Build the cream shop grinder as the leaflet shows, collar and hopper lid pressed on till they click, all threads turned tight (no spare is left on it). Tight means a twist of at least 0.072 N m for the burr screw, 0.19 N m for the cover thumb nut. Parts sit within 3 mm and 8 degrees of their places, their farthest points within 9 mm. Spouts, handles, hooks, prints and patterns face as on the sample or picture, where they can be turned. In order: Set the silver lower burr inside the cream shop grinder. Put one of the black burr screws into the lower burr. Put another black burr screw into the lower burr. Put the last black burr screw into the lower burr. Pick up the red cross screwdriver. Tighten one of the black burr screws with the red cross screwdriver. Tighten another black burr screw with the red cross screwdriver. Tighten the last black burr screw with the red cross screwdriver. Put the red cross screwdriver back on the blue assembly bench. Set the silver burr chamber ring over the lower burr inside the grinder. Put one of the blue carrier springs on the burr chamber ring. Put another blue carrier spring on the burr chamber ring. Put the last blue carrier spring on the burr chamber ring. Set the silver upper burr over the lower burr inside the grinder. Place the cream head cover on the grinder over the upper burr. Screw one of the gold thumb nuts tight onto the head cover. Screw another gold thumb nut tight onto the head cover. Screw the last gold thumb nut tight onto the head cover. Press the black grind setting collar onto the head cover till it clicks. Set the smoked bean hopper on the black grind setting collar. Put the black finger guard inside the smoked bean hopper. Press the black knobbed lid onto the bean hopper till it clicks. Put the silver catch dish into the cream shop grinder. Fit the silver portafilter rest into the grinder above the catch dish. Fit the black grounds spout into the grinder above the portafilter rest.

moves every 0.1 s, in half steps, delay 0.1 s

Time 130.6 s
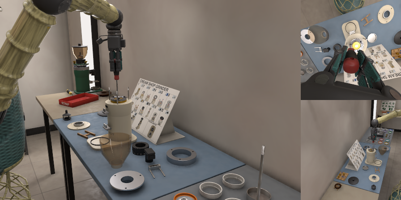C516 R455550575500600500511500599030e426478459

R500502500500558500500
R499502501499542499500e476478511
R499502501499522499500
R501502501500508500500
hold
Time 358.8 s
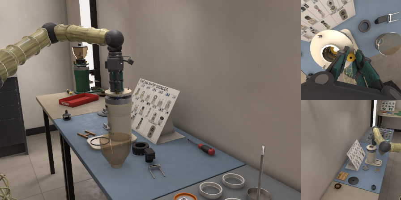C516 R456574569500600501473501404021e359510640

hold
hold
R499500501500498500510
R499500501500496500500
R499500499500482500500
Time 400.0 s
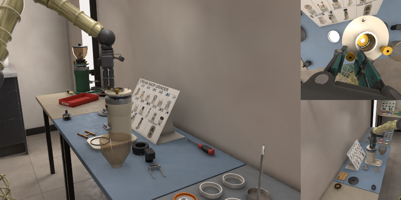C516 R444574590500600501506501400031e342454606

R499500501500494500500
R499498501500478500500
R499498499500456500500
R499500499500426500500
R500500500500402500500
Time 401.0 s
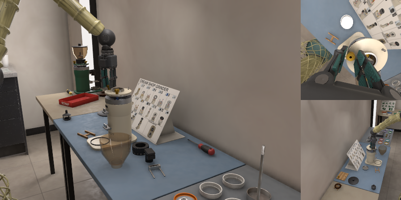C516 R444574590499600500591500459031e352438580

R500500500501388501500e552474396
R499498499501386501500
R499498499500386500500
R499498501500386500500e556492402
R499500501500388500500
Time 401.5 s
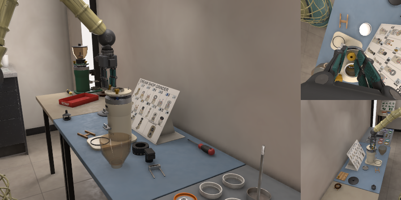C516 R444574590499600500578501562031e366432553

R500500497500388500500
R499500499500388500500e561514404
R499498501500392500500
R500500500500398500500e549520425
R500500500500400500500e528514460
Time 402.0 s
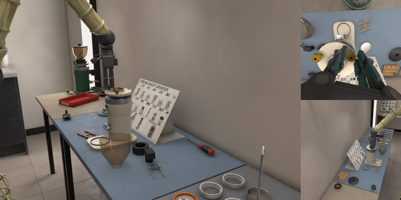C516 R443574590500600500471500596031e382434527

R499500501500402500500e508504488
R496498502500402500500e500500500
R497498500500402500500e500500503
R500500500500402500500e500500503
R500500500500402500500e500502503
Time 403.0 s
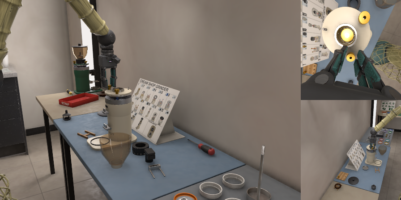C516 R443574590499600500419499441031e386435521

R499498501500402500500e499500501
R499498499500402500500e499500501
R500500500500402500500e500500500
R499500501500400500500e500500500
R499500501500404500500e500500500
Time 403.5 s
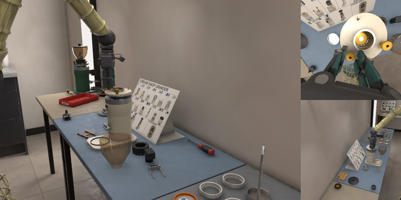C516 R443574590499600500501500400031e386436521

R497500500500428500500e500498500
R499500499500452500500e500498500
R500498500500476500500
hold
hold
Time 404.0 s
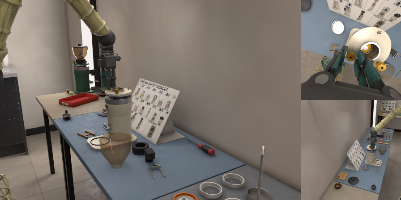C516 R443574590499600500556500417031e386436521

hold
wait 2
R499500501
R499500501500500500469
hold
hold
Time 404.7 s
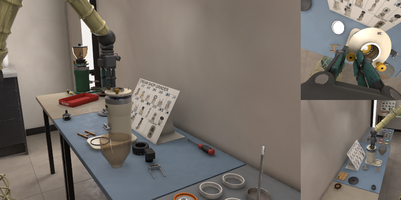C516 R443574590499600500557500418022e386436521

hold
R500500500500504500500
R500500500500526500500
R500500500500552500500
R500500500499580499500e451480572
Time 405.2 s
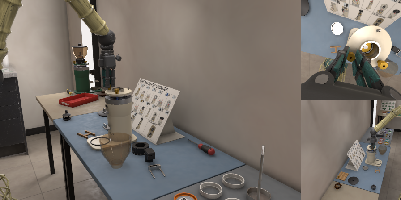C516 R443574590499600500545501411021e385435523

R499500499499600499500
R499500501499608499500e435486601
R499500499499612499500
R499500499496612499500
R499500499497612500500e440506608
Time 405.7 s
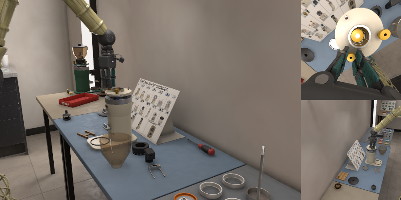C516 R443574590499600501461501408021e371431544

R499500499497612500500
R499500499497610500500
R499500499497610500500e448526607
R499500499497610500500
R497500500496610502500e451542607
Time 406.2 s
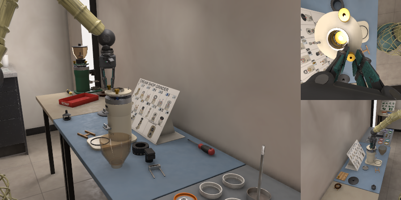C516 R443574590499600502400500491021e357435571

R499500499497610500500
R499500499497610500500e458552600
R499500499497610500500
R497500500497610500500e465560592
R497500500497608500500
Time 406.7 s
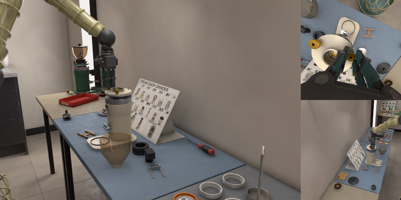C516 R444574590499600501452499588021e345447596

R497500500497600500500e486530539
R497500500497590500500e497504503
R499500499500586500500e501496496
R497500500500584500500e499502504
R497500500500584500500e500502500
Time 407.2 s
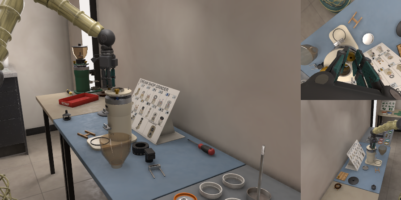C516 R444574590500600500540500592021e342454606

R497500500500584500500e501498496
R497500500500584500500e500502503
R497500500500584500500e500502503
R497500500500584500500e501498496
R497500500500584500500e500502500
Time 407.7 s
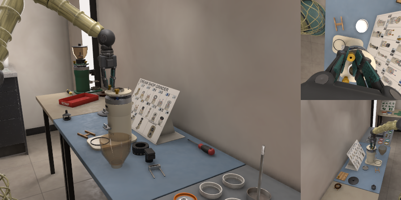C516 R444574590500600500591500541021e341454606

R497500500500584500500e501500499
R499500501500584500500e505492491
R497500500500584500500e504494493
R499500499500586500500e499502501
R499500499500584500500e500502500
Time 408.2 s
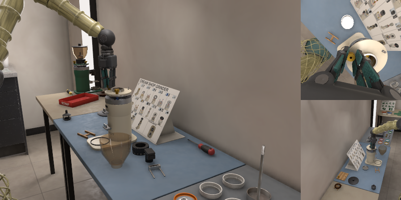C516 R444574590500600500589500454021e342454606

R499500499500584500500e503498497
R499500499500586500500e499502504
R499500499500584500500e499502501
R500500500500574500500e501500499
R499500499500562500500e500498497
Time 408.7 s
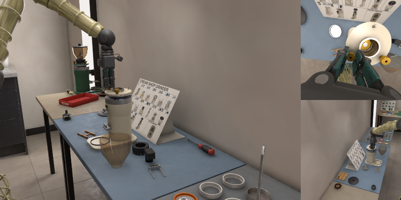C516 R444574590500600500535500406021e342454606

R499500499500540500500
R499500499500516500500
hold
hold
R499500499500498500510
hold
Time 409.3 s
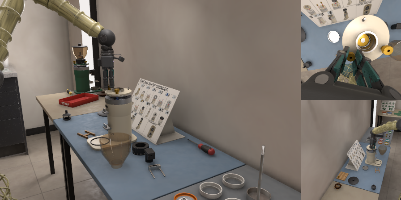C516 R444574590500600500504500400021e341455607

hold
hold
R500498503500494500500
R499498501500480500500
R500500500500458500500
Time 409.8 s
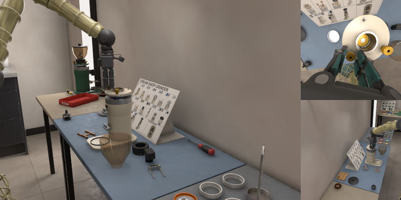C516 R443574590500600500505500400031e342454606

R499500499500428500500
R499500499500408500500e529448426
R500498500500398500500
R500498500501394501500
R500498500501392501500
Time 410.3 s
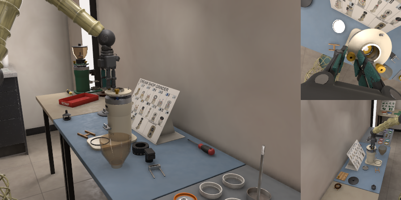C516 R443574590500600500569500428031e348444591

R500500500500392500500
R497500500501392499500
R497498500500394500500
R500498500500394500500e551478403
R500500500501392501500
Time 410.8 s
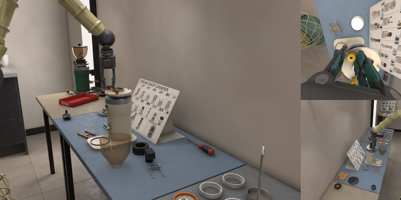C516 R443574590500600500597500524031e359434567

R499500499501392501500
R499498499500394500500
R499498501500394500500
R499500501500394500500e556510408
R500500500500394500500
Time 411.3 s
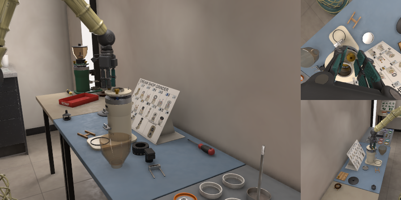C516 R443574590499600500529500596031e373431541

R501500499500396500500
R500498500500398500500e549520428
R497500500500402500500e526512462
R497500500500404500500e507502493
R499500501500402500500e501500501
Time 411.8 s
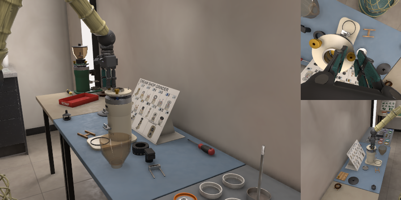C516 R443574590499600500435500576031e386436521

R499498501500402500500e499500501
R499500499500402500500e499500501
R500500500500404500500e499500501
R500498500500402500500e499500501
R499498501500402500500e499500501
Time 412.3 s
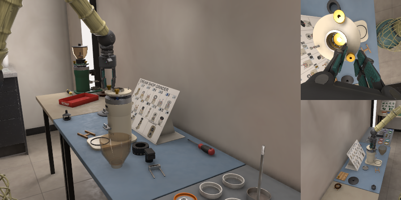C516 R443574590499600500400499492031e386436521

R499500499500402500500e500500500
R499500499500402500500e500500500
R500500500500402500500e500498500
R499498501500402500500e499500501
R499498501500404500500e499500501
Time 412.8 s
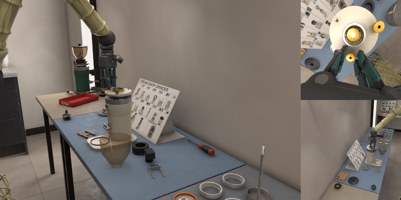C516 R443574590499600500440499420031e386436521

R499500501500404500500e500500500
R500500500500402500500e500500500
R500500500500404500500e500500500
R499498501500424500500e500498500
R499498501500450500500e500498500
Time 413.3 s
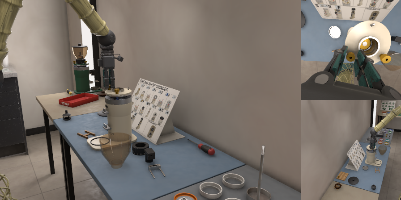C516 R443574590499600499538500407031e386436521

R499500499500476500500
R499500499500492500500
hold
hold
hold
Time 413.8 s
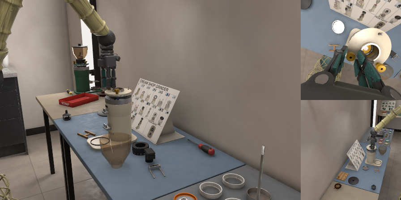C516 R443574590499600500559500419031e387436520

Re496498504
hold
R500500500500500500469
hold
hold
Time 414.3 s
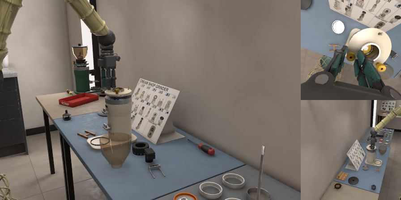C516 R443574590499600500559500419026e386436521

hold
R499500499500504500500
R499500499500526500500
R499500499500554500500e468484547
R499500499500582500500
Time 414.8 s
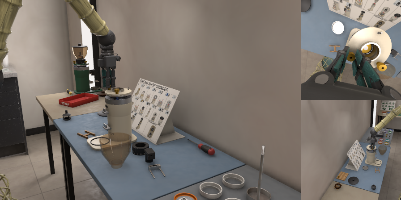C516 R443574590499600500552500415021e385435523

R499500499499602499500e442482591
R499500499499612499500
R499500499497614500500e436492606
R499500499497614500500
R499500499496612499500
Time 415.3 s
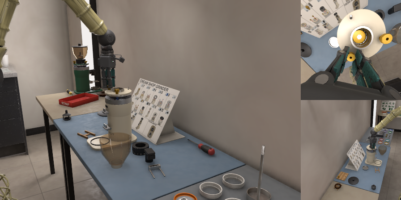C516 R443574590499600501462501408021e371431544

R499500499497612500500e440514610
R499500499497612500500
R499500499497612500500
R499500499497612500500e448534607
R499500499497612500500
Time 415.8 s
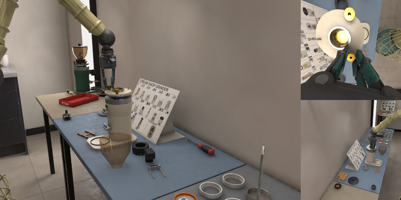C516 R443574590499600501400500490021e357435571

R499500499497612500500e455548605
R499500499497612500500
R499500499497610500500e462558595
R499500499497600500500
R497500500497592500500
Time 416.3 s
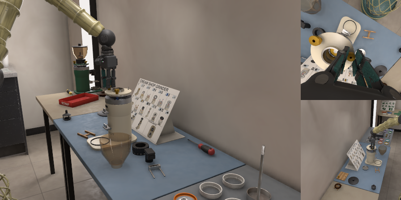C516 R444574590499600501444499583021e345447597

R497500500497586500500e485530540
R499500499497586500500e494512516
R499500499499586501500e496508510
R499500499500586500500e499504504
R497500500500586500500e500498500
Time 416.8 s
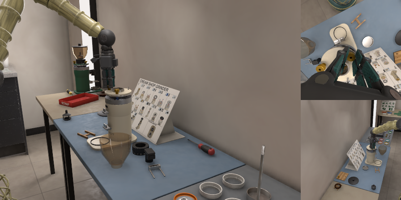C516 R444574590499600501525499597021e342454606

R497500500499584501500e501496496
R497500500499584501500e506484478
R497500500500580500500e505490486
R497500500500572500500e504494493
R497500500500566500500e501500501
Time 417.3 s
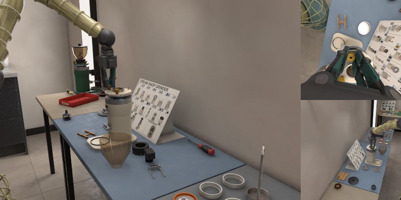C516 R444574590500600500583500555021e342453604

R497500500500564500500e501500499
R497500500500562500500e500504503
R499500499500564500500e501500499
R499500499500562500500e500502503
R499500499501550501500
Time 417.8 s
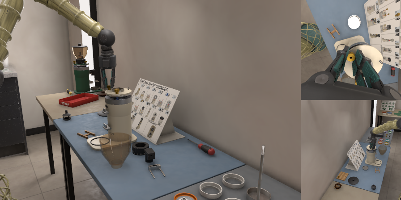C516 R444574590500600500600500490021e342452604

R497500500500536500500e499504504
R497500500500520500500
hold
hold
R497500500499502501511
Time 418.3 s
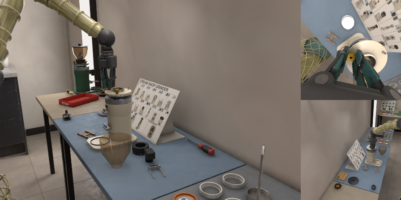C516 R444574590500600501593500465021e342453604

hold
R499500499500502500500
hold
hold
hold
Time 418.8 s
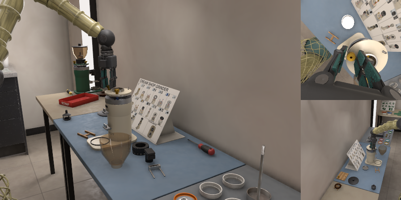C516 R443574590500600501593500464032e342453605

R499490501
R500478506500498500500
R502464521500486500500e494472468
R505460542500472500500e498464455
R510470569500454500500
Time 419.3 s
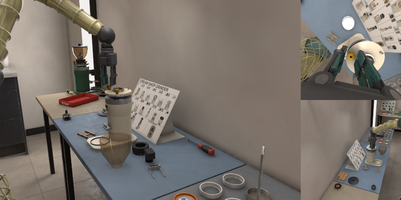C516 R444570592500600500595500468032e341450602

R514486591500440500500
R515508603500434500500
R515524603500432500500
R516532601501434501500
R515536603503434500500
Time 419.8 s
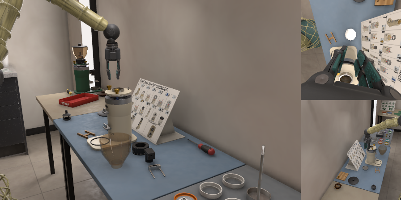C516 R447567614499600500599501516032e346449598

R515538603503432500500
R513538601500432500500
R515538603501432499500
R515538603503434500500
R516536601503432500500
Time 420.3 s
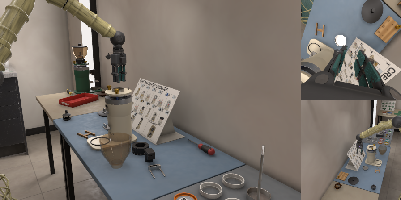C516 R451578645499600499564501577032e360455602

R515538600503432500500e554546524
R513538601501434501500
R515540603500434500500
R515548597501436499500
R514556591503440500500
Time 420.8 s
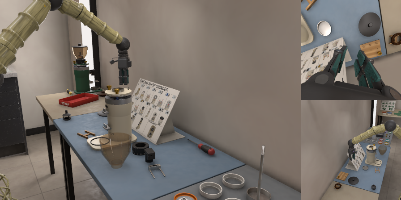C516 R455589673499600499505501600032e375469609

R513564587503442500500
R512572582503444500500
R512576579503446500500
R512576579501448499500
R511576580501448499500
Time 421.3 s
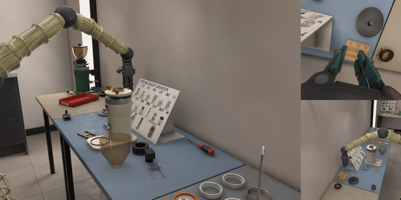C516 R459606697499600499451500587032e388492618

R510576582503446500500
R511574577501448501500
R512570570500454500500
R508556553501464499500
R505536537503476500500
